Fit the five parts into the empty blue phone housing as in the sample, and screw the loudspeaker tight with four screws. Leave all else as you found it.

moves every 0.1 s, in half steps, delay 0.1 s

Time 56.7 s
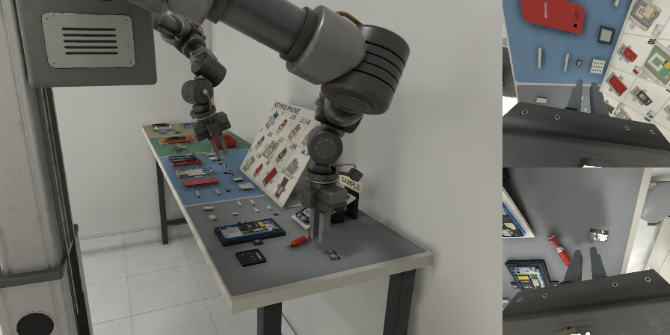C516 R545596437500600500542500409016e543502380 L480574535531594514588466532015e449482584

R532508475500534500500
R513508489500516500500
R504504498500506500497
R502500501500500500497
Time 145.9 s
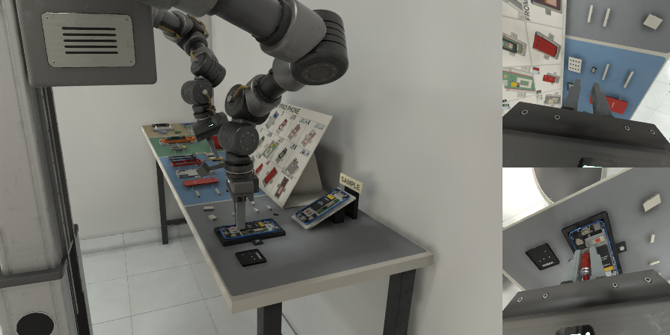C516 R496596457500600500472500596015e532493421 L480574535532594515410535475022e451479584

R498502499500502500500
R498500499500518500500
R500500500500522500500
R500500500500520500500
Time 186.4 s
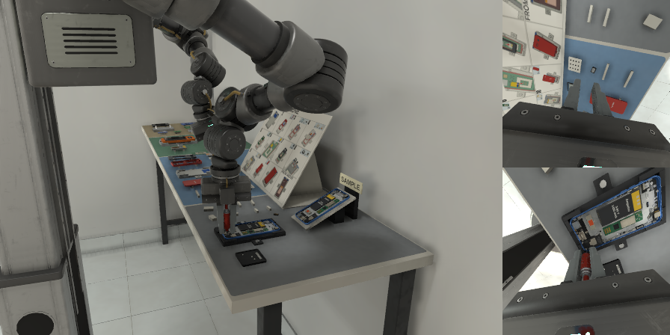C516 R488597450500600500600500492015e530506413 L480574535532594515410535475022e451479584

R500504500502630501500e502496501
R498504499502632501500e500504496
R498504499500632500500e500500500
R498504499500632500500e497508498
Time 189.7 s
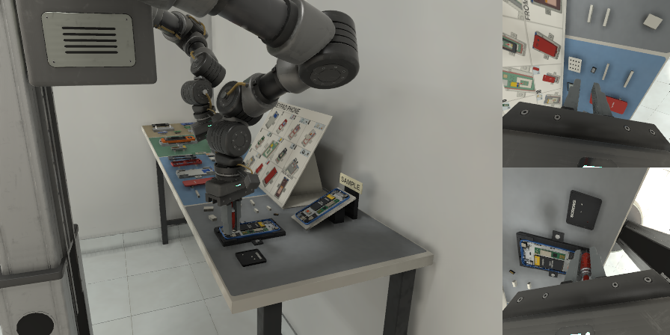C516 R492594443500600500453500412015e537495411 L480574536532594515410535474022e451479584

R517502468500372500500e517484480
R514504473500370500500e512496477
R511506478498372499500e510504476
R511508481498372499500e508512472
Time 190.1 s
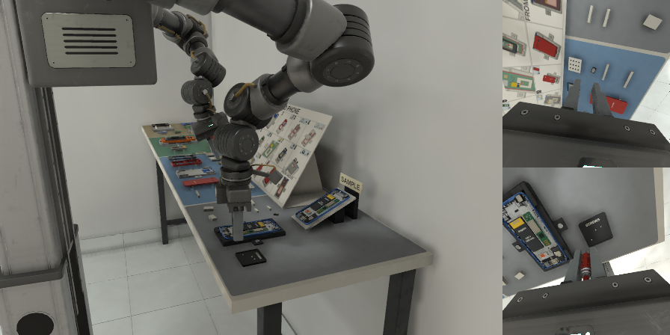C516 R495594437500600500537500407015e540494406 L480574535532594515410535475022e451479584

R510508483500372500500e507502481
R507508485500378500500e506512475
R502506492500420500500e502514482
R500506496500466500500e499512490
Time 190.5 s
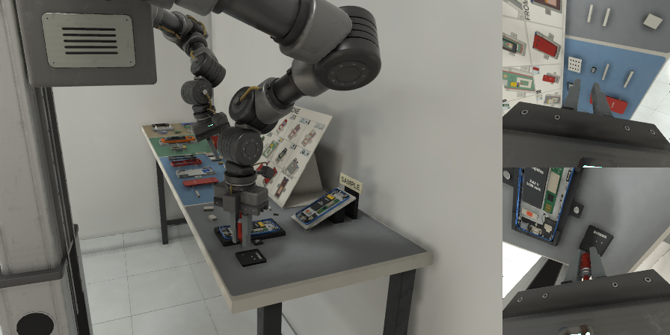C516 R497596434500600500593500464015e540496402 L480574535532594515410535475022e451479584

R502506501
R500506500
hold
hold
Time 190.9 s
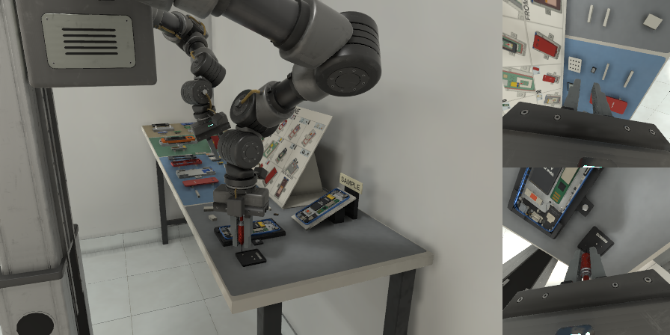C516 R497597434500600500596500471015e540497402 L480574536532594515410535474022e451479584

hold
R500500500
hold
hold
hold
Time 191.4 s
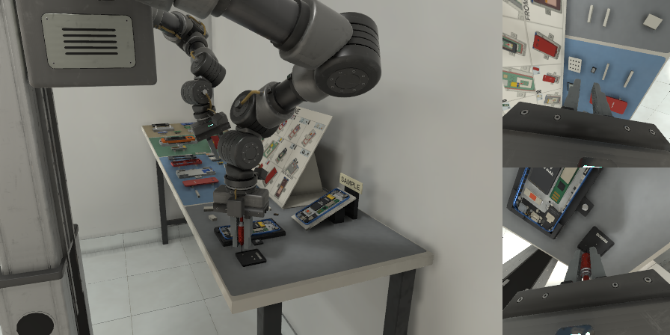C516 R497597434500600500596500471015e540497402 L480574535532594515410535475022e451479584

R502504501500494500500
R504508505500488500500
R504510505500488500500
R502508501500490500500
R500506500500492500500
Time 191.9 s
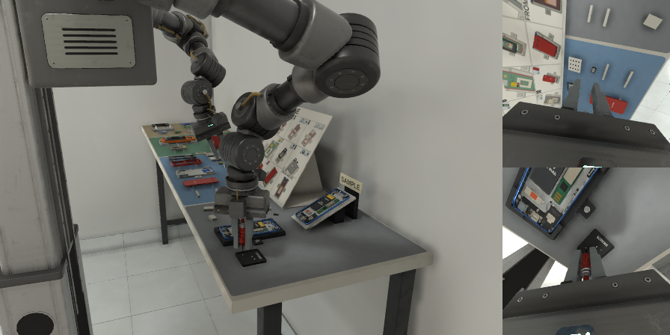C516 R498599435500600500597500477015e540497402 L480574535532594515410535475022e451479584

R500504500500492500500
R500502500500492500500
R500502500500492500500
R500502500500494500500
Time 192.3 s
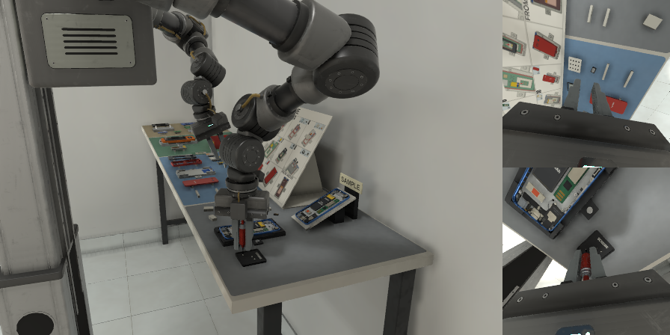C516 R498599435500600500598500483015e540497403 L480574535532594515410535475022e451479584

R500500500500486500500
R500492500500452500500e501502494
R499482502500412500500e502488504
R491478511500388500500e498476527
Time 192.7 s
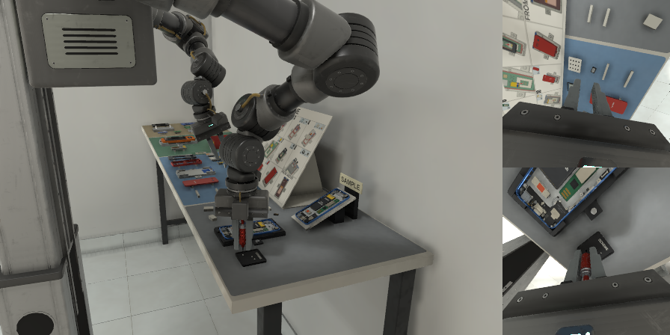C516 R498598435500600500600500504015e540497402 L480574536532594515410535475022e451479584

R484478526498382499500e491478541
R476482539498382499500e483492546
R470484549498382499500e476508544
R466490556500382500500e471510548
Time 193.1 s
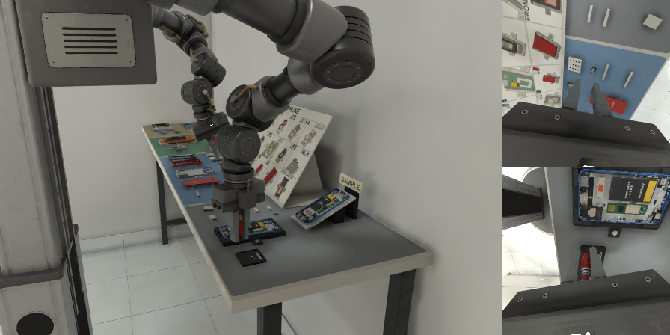C516 R494594440500600500567500574015e537494411 L480574535532594515410535475022e451479584

R464496555500382500500e466514547
R471502548500382500500e469506547
R477506538500390500500e475514529
R485510524500426500500e482518515
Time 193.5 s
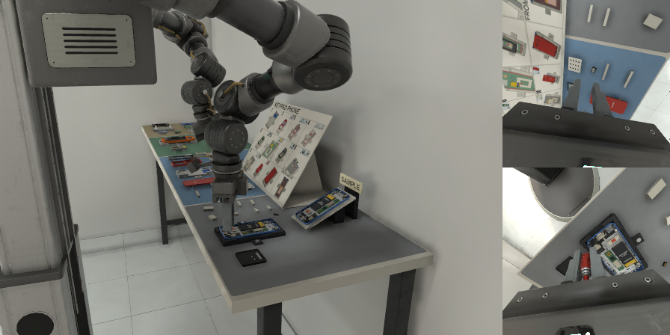C516 R488594450500600500493500600015e531496419 L480574535532594515410535474022e451479584

R491512515
R496510507
R496508502500500500500
R498506499
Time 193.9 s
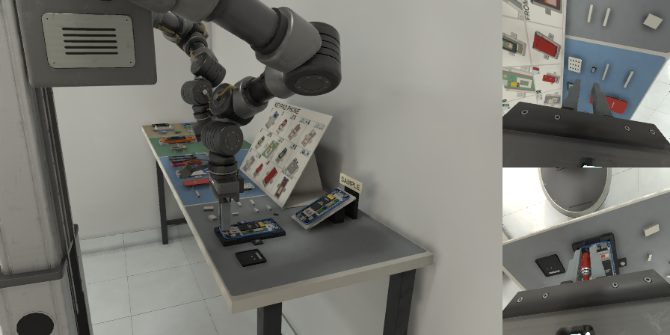C516 R486596453500600500471500596015e529499420 L480574535532594515410535475022e451479584

hold
hold
hold
hold
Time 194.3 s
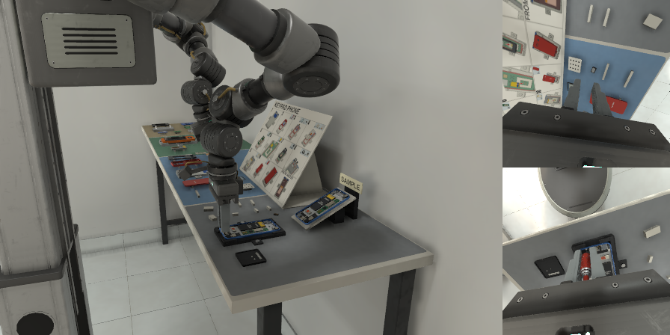C516 R486596453500600500470500596015e529499420 L480574535532594515410535475022e451479584

hold
hold
R502500501500482500500
R502502501500470500500
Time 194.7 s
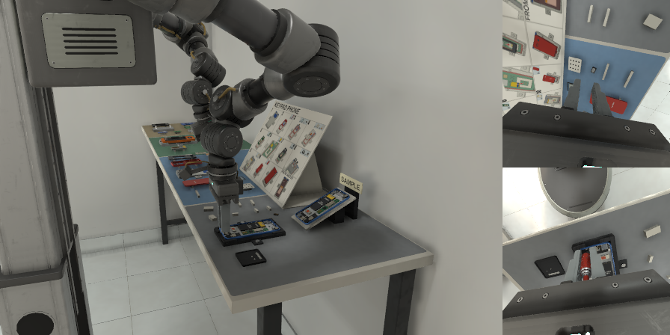C516 R486596453500600500470500595015e529499421 L480574535532594515410535475022e451479584

R500502500500482500500
R500502500500504500500
R500500500500516500500
R500500500500520500500
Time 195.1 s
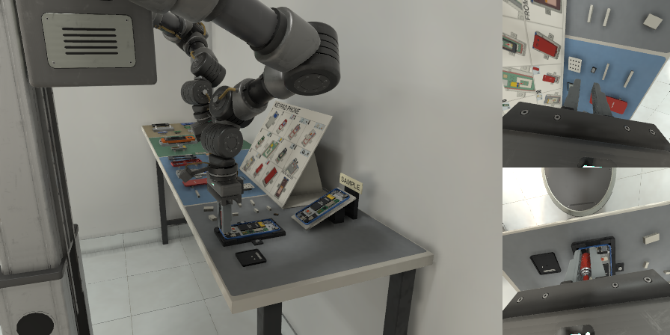C516 R487597453500600500462500593015e529499421 L480574535532594515410535475022e451479584

R498500499500520500500
R500500500500520500500
R500500500500520500500
R500500500500522500500
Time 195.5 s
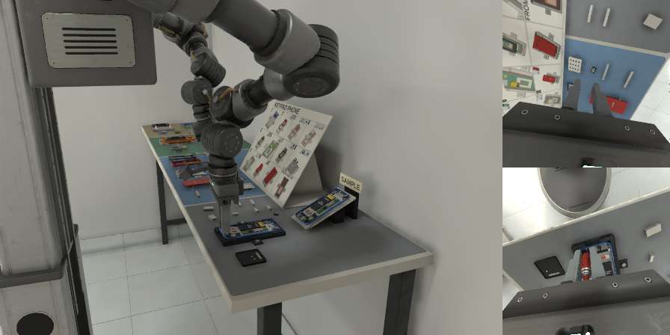C516 R487597454500600500475500597015e529500420 L480574535532594515410535475022e451479584

R500500500500522500500
R500500500500520500500
R498500499500520500500
R499500497502520501500
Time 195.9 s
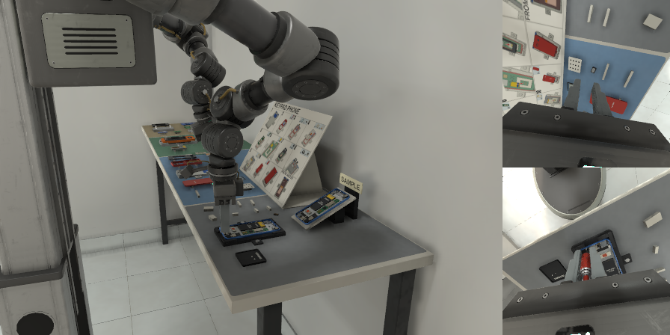C516 R487597454500600500489500599015e529501419 L480574535532594515410535475022e451479584

R501500498502520501500
R501500498500518500500
R500500500500512500500
hold
